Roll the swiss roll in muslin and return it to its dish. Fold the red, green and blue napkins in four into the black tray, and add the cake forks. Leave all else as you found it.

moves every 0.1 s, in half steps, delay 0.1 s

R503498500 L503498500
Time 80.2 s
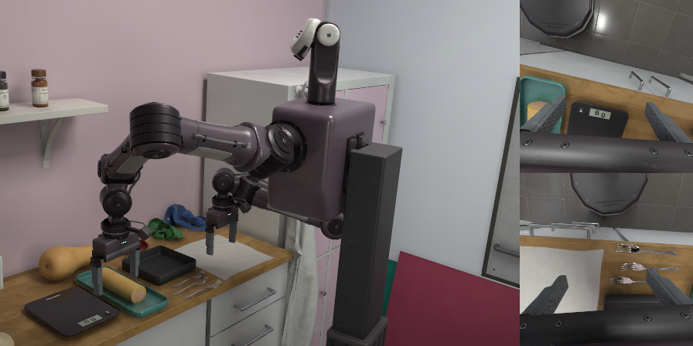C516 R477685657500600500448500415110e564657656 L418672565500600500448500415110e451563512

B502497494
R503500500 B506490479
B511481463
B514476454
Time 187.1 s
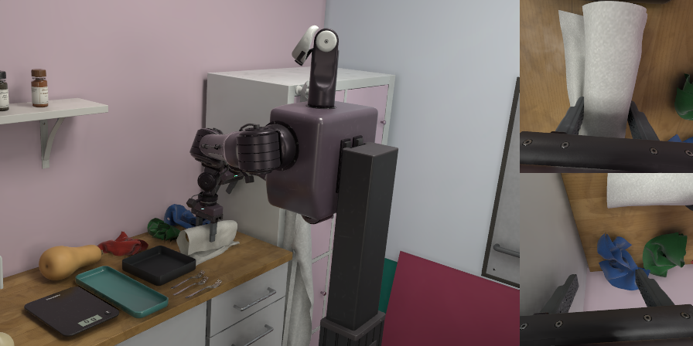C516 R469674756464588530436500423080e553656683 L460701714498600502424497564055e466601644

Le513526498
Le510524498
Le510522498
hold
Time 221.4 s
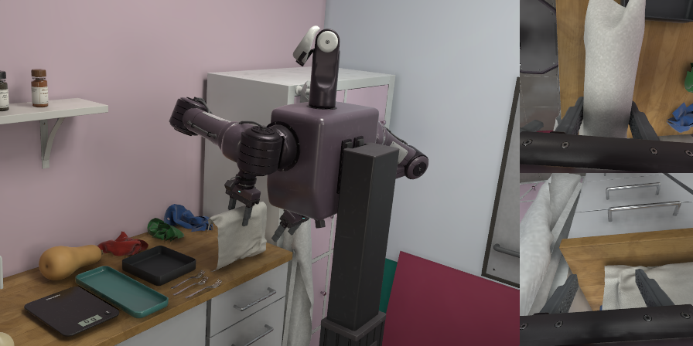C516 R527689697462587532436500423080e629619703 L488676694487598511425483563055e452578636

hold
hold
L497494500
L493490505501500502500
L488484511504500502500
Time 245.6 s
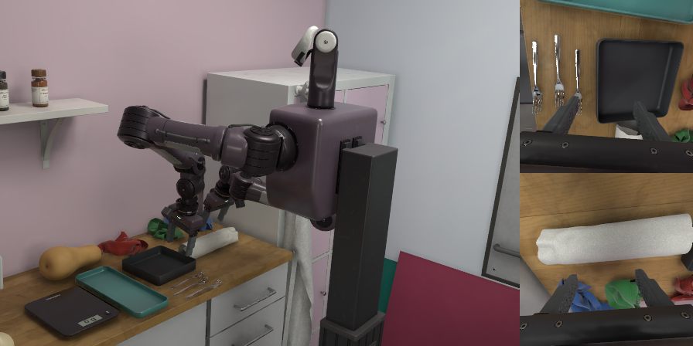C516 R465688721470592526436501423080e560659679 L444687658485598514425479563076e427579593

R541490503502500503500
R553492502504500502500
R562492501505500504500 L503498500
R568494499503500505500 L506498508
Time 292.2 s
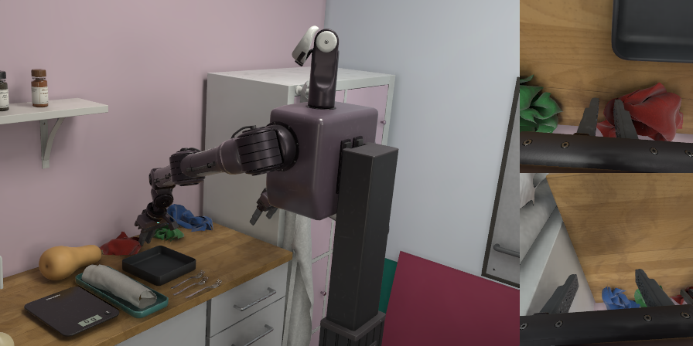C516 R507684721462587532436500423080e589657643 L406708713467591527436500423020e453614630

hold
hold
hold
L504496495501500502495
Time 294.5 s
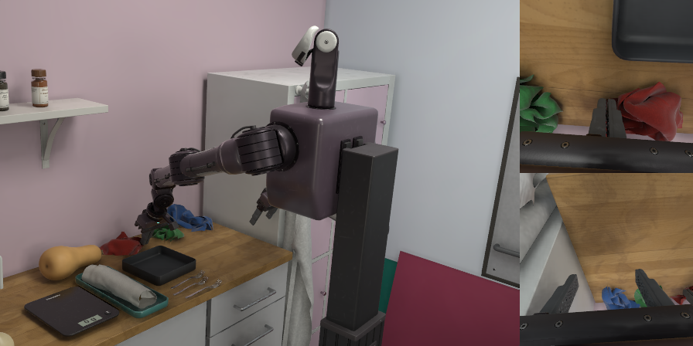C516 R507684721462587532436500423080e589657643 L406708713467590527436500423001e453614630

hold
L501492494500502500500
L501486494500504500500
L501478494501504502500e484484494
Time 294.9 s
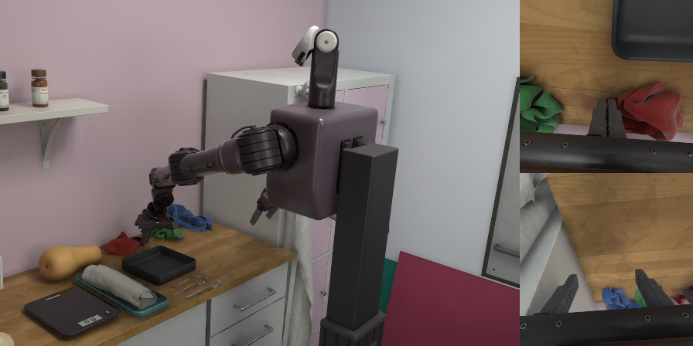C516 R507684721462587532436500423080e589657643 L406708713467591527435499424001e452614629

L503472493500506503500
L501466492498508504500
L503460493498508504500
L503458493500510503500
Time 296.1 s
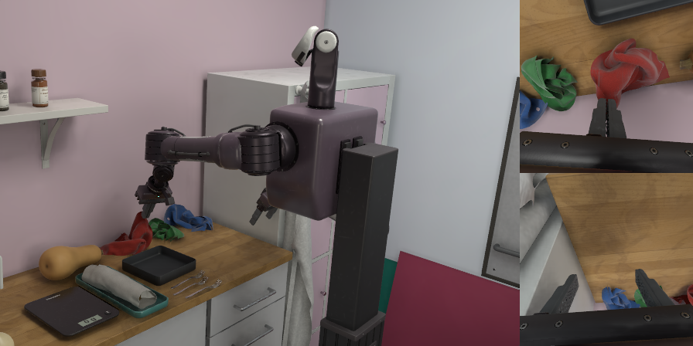C516 R507684721462587532436500423080e589657643 L408681711466588532419490442001e438597618

L505436497497518507500
L507434495496520508500
L507434495496520508500
L507434495496520508500e496458491
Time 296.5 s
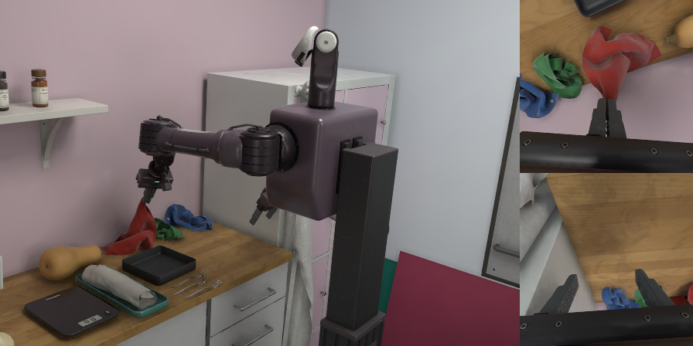C516 R507684721462587532436500423080e589657643 L408665711466587535411483457001e434588613

L507434495496522508500
L507436495497522510500
L508438497499522508500
L509438496497522507500
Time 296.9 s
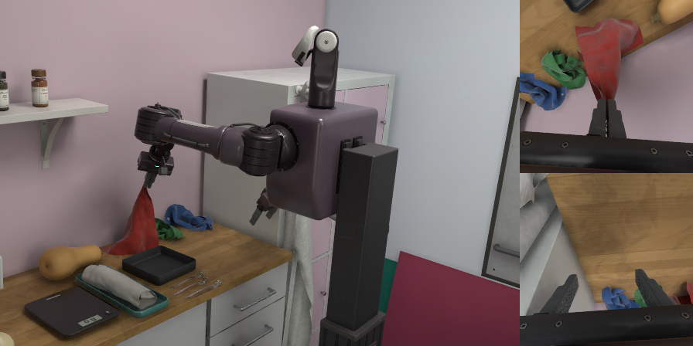C516 R507684721462587532436500423080e589657643 L410653710467586538407477471001e433581611

L508440494496522508500
L508444494496522508500
L511448495497522510500
L510452493497520510500e502470489
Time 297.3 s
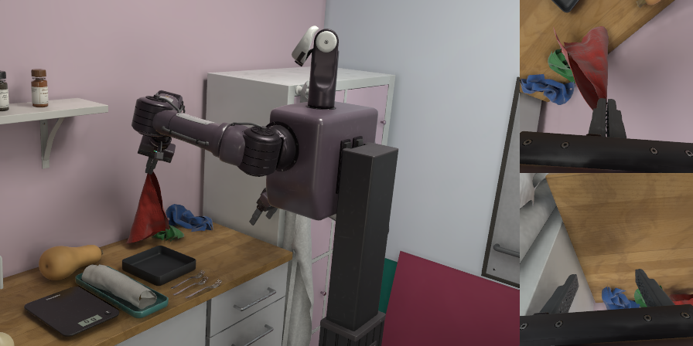C516 R507684721462587532436500423080e589657643 L411640710468585542405471488001e432574607

L511458492496520508500
L515460494497522507500
L518462495497522507500
L524462496496522508500
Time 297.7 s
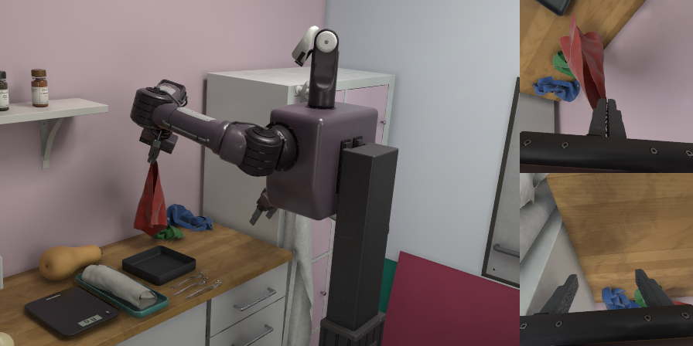C516 R507684721462587532436500423080e589657643 L414630708471584545407464506001e432567603

L530462498497522510500
L538464498497522510500
L539466497497522510500
L541470496496522508500
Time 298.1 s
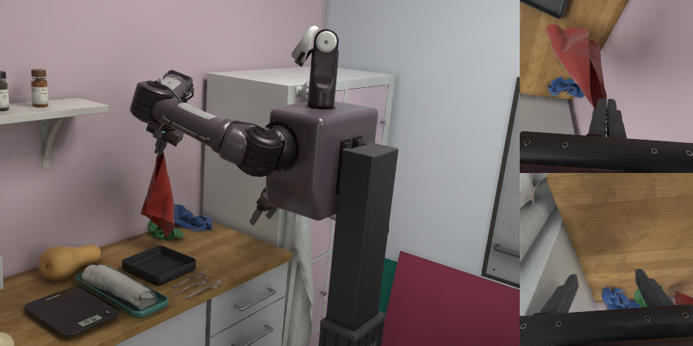C516 R507684721462587532436500423080e589657643 L420623708472584547411459520001e433564602

L543476495496522508500
L543484495497518507500
L540488494499514506500
L540494491498514504500e503488498
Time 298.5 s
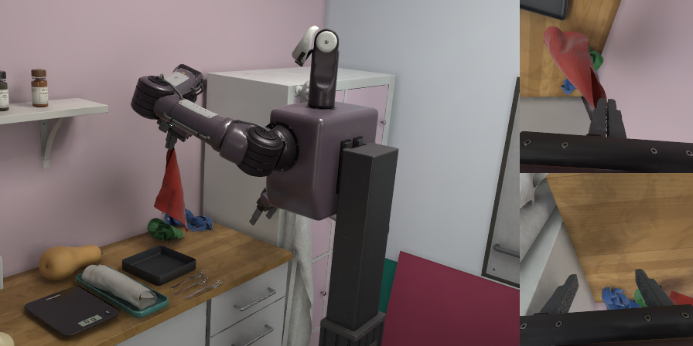C516 R507684721462587532436500423080e589657643 L429619707475583549418455534001e434561601

L542498487498512504500
L547500484498510504500
L552500483498510504500
L552502483498510504500
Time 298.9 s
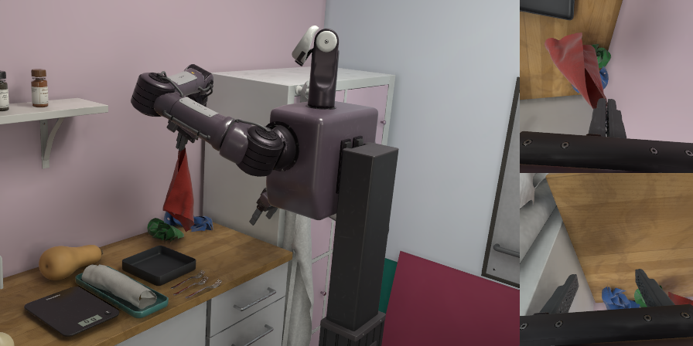C516 R507684721462587532436500423080e588657643 L439619705476583550422453542001e434559600

L552502483498510504500
L551502482500508503500
L548502481500508503500
L540500484498506501500
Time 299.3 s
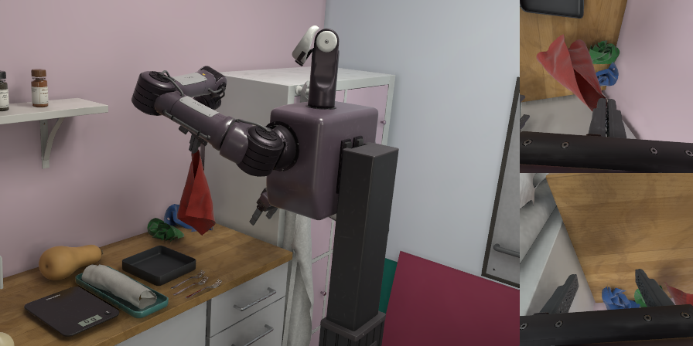C516 R507684721462587532436500423080e588657643 L450619701477583551427451547001e434558600

L535500488498506501500e506490505
L525500490
L517500493
L509500496500502500500
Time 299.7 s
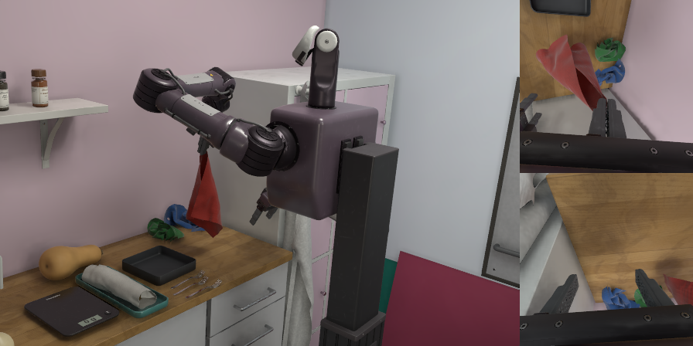C516 R507684721462587532436500423080e588657643 L456620699478583551429451550001e435557600

hold
L500498497
hold
hold
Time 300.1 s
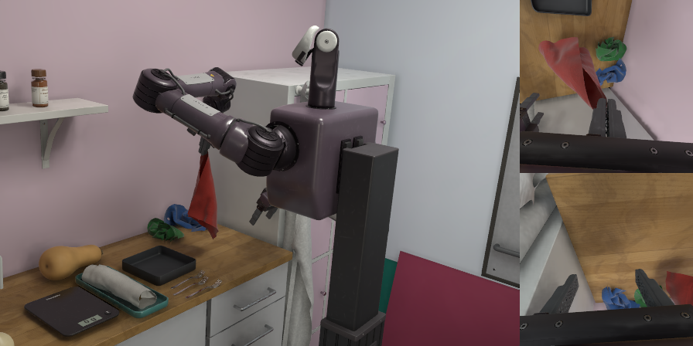C516 R507684721462587532436500423080e588657643 L457620699479583551429451551001e435557600

hold
hold
L503500500
hold
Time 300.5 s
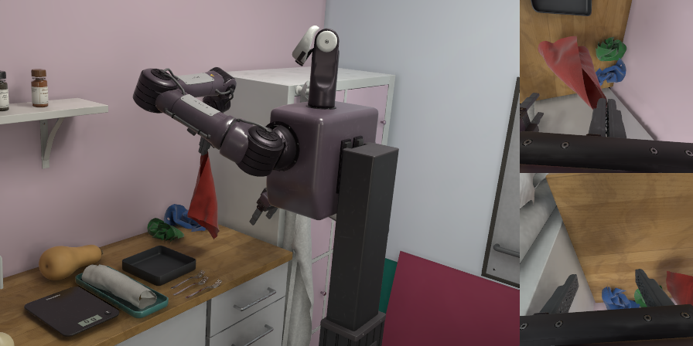C516 R507684721462587532436500423080e588657643 L457620699479583551429451551001e435557600

hold
hold
hold
hold
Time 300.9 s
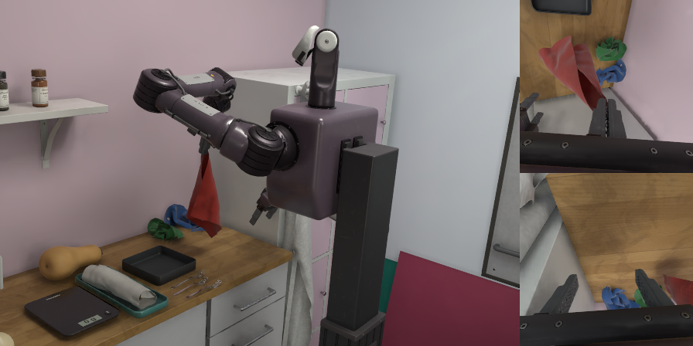C516 R507684721462587532436500423080e588657643 L457620699479583551429451551001e435557600

hold
hold
hold
hold
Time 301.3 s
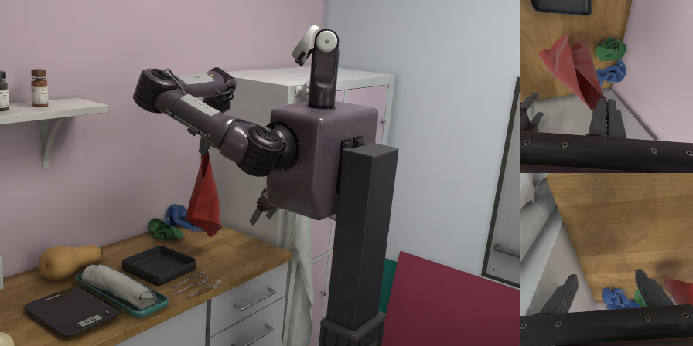C516 R507684721462587532436500423080e588657643 L457620699479583551429451551001e435557600

hold
hold
hold
hold
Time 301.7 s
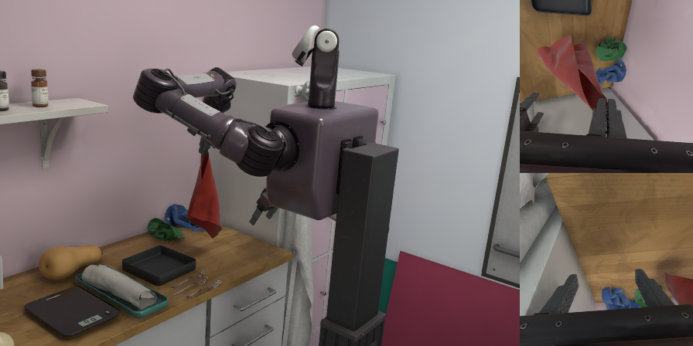C516 R507684721462587532436500423080e588657643 L457620699479583551429451551001e435557600

hold
hold
hold
hold
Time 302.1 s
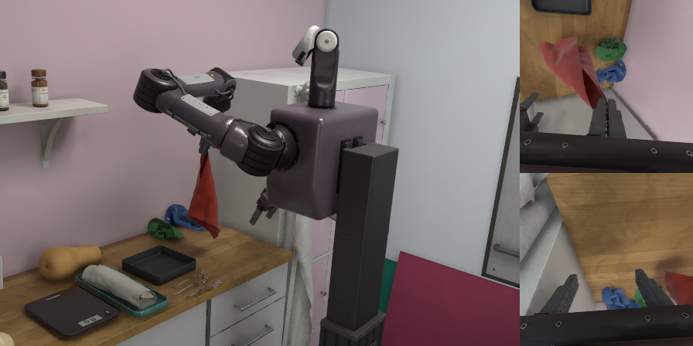C516 R507684721462587532436500423080e588657643 L457620699479583551429451551001e435557600

hold
hold
hold
hold
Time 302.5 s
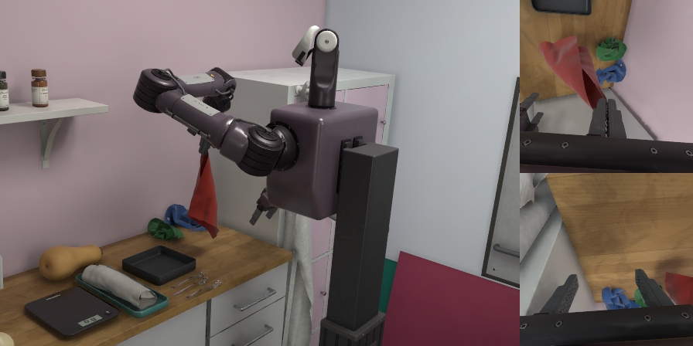C516 R507684721462587532436500423080e588657643 L457620699479583551429451551001e435557600

hold
hold
hold
hold
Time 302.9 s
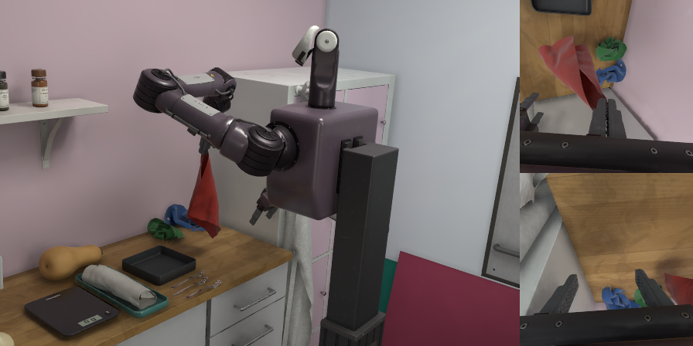C516 R507684721462587532436500423080e588657643 L457620699479583551429451551001e435557600

hold
hold
hold
hold
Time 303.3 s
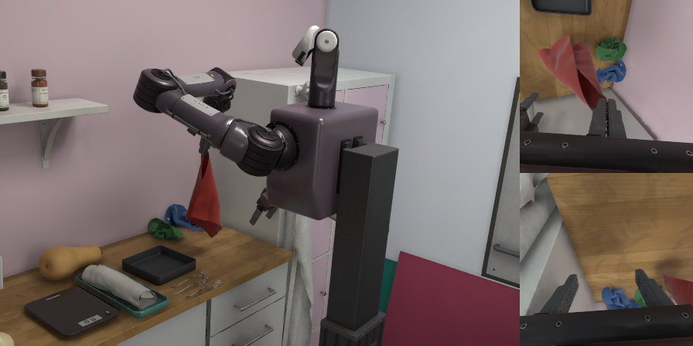C516 R507684721462587532436500423080e588657643 L457620699479583551429451551001e435557600

hold
hold
R502498496501500502496 L502498499500498500500
R501498492502500503500 L502498499500496500500
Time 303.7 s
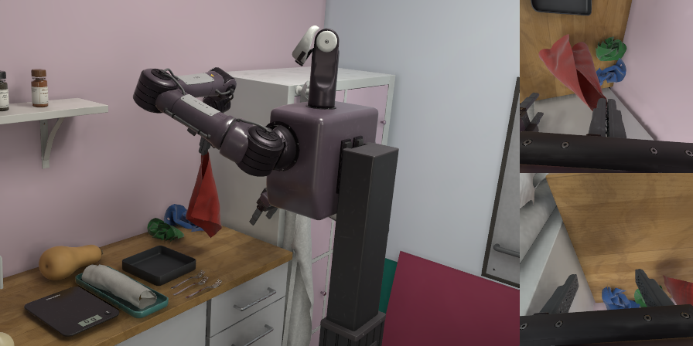C516 R507684721462587532436500423080e588657643 L457620699479583551429451551001e435557600

Re510500500
hold
R502498499500500500496e515500511 L502498499502500499500
R499498491502500503500e513492491 L503498500502496496500
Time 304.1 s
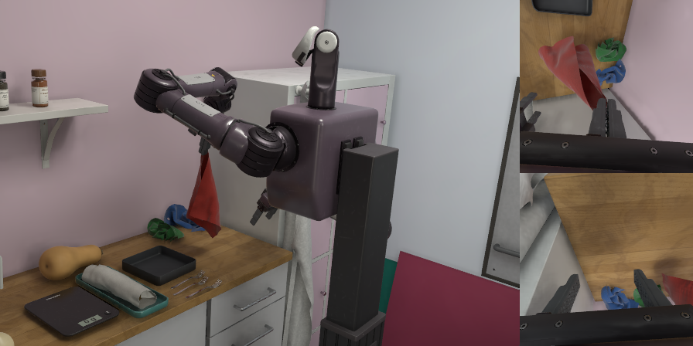C516 R507684720461586533436500423072e590656641 L457620699478583551428451550001e436557601

R499498481507502507495e510486469 L503500500502492496500
R499494474510502510500e509480454 L500500500503488493500
R498492472511502512496e524476461 L500498500503484490500
R495492469511502512500e543474477 L501498502505482489500
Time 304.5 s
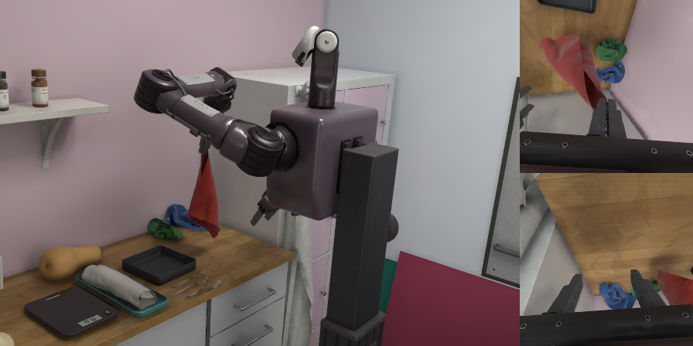C516 R507683716457582538435501424063e593653635 L456620700478583551423454543001e435557601

R495492469511502512500e552478498 L503498505505482489500
R496496481507500510500e548490523 L503498505504488492500
Re538504544
Re531508554
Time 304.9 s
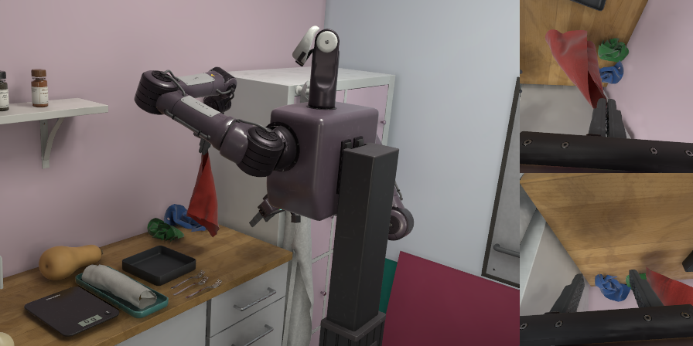C516 R506682711451576543434500425063e604648635 L457620701478583551416458533001e435558602

Re527506557
Re525504556 L500500497
R500496490502500503496e526498555 L500500497502496499500
R494492477509502509500e530492550 L501498502504486492500
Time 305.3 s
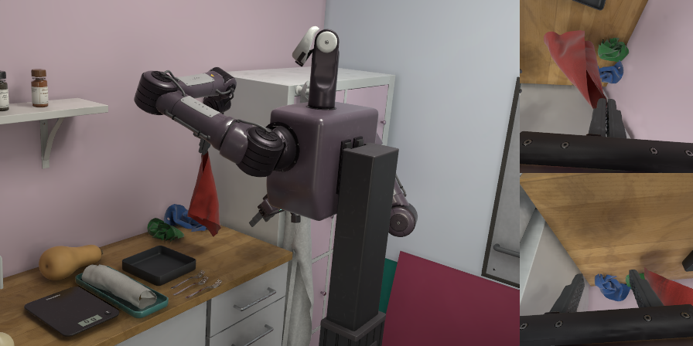C516 R506682711451575543434500425063e611649646 L456620701478583551415458533001e435558602

R491492467511502512494e524490542 L502498503505478487500
R491492467512502514500e514492524 L501498504506474484500
R489492471512502514500e503496500 L502498506507472483500
R486492473512504511494e494502485 L502498506507472483500
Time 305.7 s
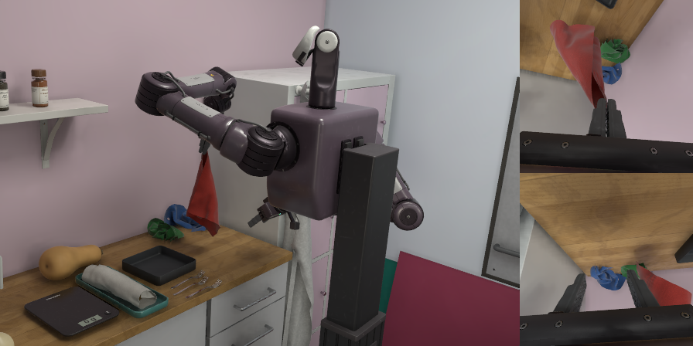C516 R503680704444566551433500426057e617647654 L457620703478583551406468513001e435559604

R484492474510504510500 L499500506507472483500
R483492475509502509500 L499500506507470483500e505490504
R481490477509502509497 L502498506509470481500
R480488478510504510500 L502496506509470481500e503496505
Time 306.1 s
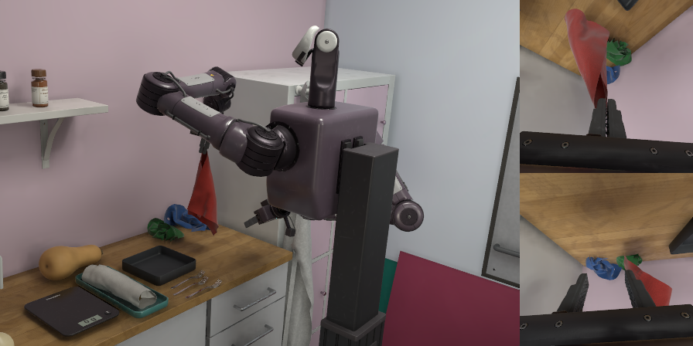C516 R500679700442559556431501428048e616647651 L456620704478583551403479493001e436559605

R478490476511506509500 L502498506507470483500
R477488474510506508500 L500498507507472483500
R476488473509506509500 L500500507507472483500
R474488474510506510500 L501500504509472484500
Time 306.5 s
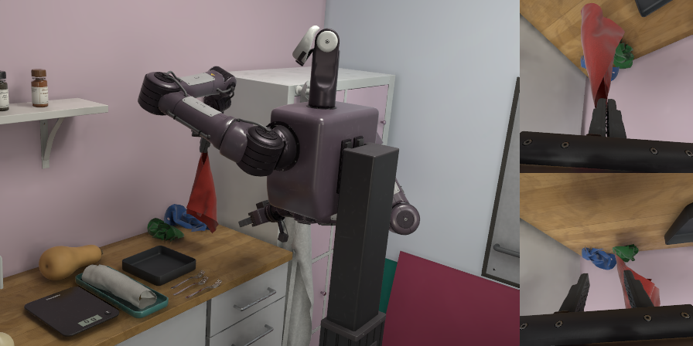C516 R494676694440549563428501431048e610649644 L456620707478583551406495467001e436560607

R477488474511506509497 L501498504507474485500
R477486474510506508500 L502498506507476485500
R478488476509506509500 L502498506507476485500
R480490478507504507496 L502498506505478487500
